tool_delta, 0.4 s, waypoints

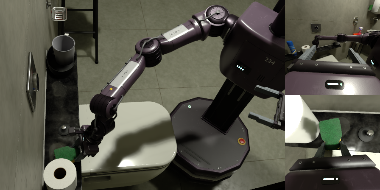R -95 1129 492, -45 89 -14, -29 0 96, 47. L 480 757 541, -92 7 39, 40 3 92, 110. Camera 1150, 12 81 57, 99 -14 0

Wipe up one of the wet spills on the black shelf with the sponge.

R505511496496499506498 L500500500
